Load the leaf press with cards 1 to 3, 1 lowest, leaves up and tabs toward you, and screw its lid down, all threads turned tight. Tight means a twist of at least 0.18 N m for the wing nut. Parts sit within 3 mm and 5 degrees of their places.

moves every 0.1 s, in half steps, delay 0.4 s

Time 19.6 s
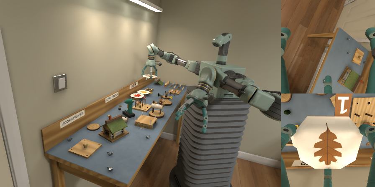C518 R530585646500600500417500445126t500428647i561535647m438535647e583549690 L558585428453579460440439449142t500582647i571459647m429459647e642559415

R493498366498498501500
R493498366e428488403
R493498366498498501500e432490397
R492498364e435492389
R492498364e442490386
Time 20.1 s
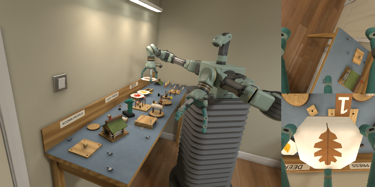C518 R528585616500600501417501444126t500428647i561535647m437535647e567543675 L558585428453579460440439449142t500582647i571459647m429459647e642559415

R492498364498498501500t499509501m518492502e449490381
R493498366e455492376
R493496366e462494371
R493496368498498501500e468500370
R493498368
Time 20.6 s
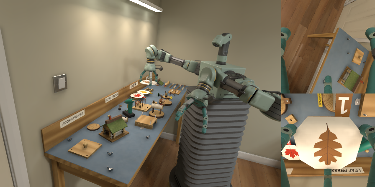C518 R525585584500600501418501443126t500428647i561535647m437535647e550539648 L558585428453579460440439449142t500582647i571459647m429459647e642559415

R492502369
R491518373500498500500
R493540381
R495574407
R497602436498498501500e493590438
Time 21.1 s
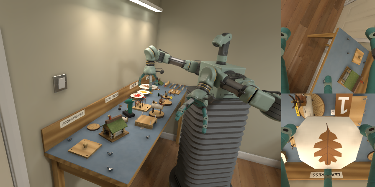C518 R523585557500600500419501442126t500428647i561535647m438536647e545538626 L558585428453579460440439449142t500582647i571459647m429459647e642559415

R500622470
R502628490
R503622501499498503500
R502612504
R503590501
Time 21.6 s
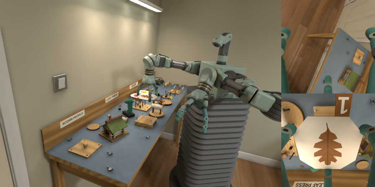C518 R521599535501600501419501441126t500428647i561535647m438536647e543545602 L558585427453579460440439449142t500582647i571459647m429459647e642559415

R503568501
R503538501t499509502m518492503
hold
hold
hold
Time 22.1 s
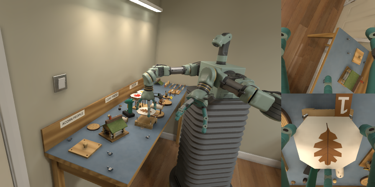C518 R521625534500600501420501440126t500428647i561535647m438536647e543567601 L558585428453579460440439449142t500582647i571459647m429459647e642559415

hold
Rt499509501
R502496504t499509501m519492502
R501496506t499509501
Rt499509501
Rt499509502m518492503
Rt499509502
Rt499509502
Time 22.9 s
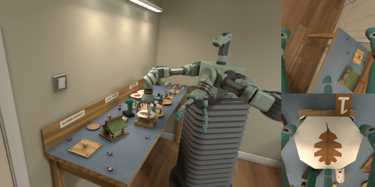C518 R521627534500600500420500440126t500428647i561535647m438536647e543568601 L558585428453579460440439449142t500582647i571459647m429459647e642559415

Rt499509501m519491502
R504500500t499509501
R509508501499498498500t499509501
R511516500t499509502m517492503
R507522501t499509502
R503524503t499509502
R503526503499500498500t499509501m519491502
R502526504498500496500t499509501
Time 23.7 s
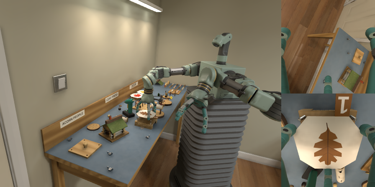C518 R521627534500600500420500440126t500428647i561535647m438536647e543569602 L558585428453579460440439449142t500582647i571459647m429459647e642559415

R501526502496500495500t499509501e506536493
R501522502t499509501m517492502e505528496
Rt499509502e504522494
R502502504500500500500t499509502
Rt499509502
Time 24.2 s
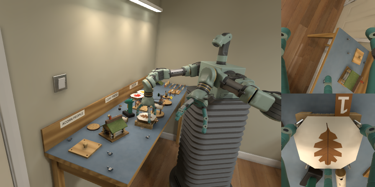C518 R522633534502600500421501439126t500428647i561535647m438536647e543573602 L558585428453579460440439449142t500582647i571459647m429459647e642559415

Rt499509502m518491503
Rt499509501
Rt499504501i492497502m509496502
Rt500500499i500499500m501500500
Rt500498500i501501500m499501500
